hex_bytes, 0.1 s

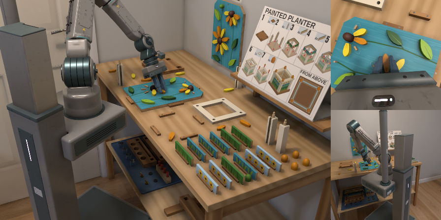R -20 707 1498, 35 88 -31, -67 0 -74, 19. Base. Camera 739, 0 48 88, 100 1 0

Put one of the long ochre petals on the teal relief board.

800800800800800800B1B800800800
